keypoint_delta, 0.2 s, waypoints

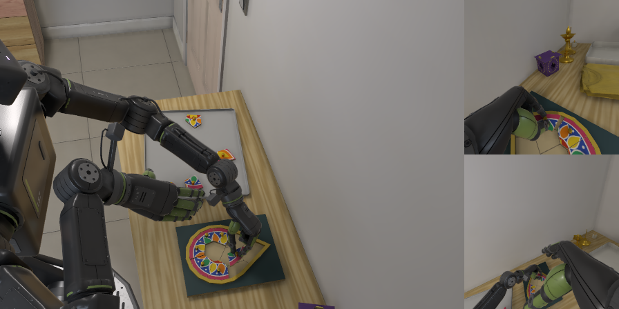R -55 815 596, 27 68 68, 91 6 -42, 96, tips 15 -12 123, 21 106 124, 4 106 125, -13 107 122, -28 104 102. L 110 1191 657, -18 89 -42, -92 0 40, 0, tips 15 -35 124, 16 -56 125, 7 -44 64, -10 -42 57, -22 -42 52. Base. Camera 1264, 6 77 64, 100 -8 0

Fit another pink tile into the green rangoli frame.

R500500500500500499500500499 L506514486494501504493500502t501493498i501505498m500500500r500500500l500500500 B500500500
